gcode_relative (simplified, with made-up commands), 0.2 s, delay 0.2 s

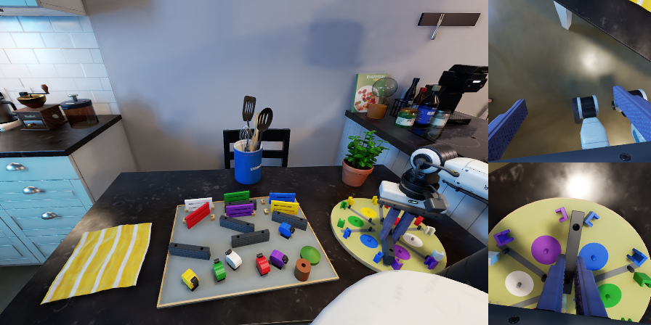R 140 -621 51, 0 0 -100, 94 35 0, 14. L 396 194 200, 0 0 -100, 0 -100 0, 128. Base. Head -42 31. Camera 137 -60 526, 64 -57 -51, -67 -74 0

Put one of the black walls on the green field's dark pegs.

T1 G91 G1 X-0.1 Y-0.1 Z-0.8 A0.0 B0.0 C0.0 S0.2
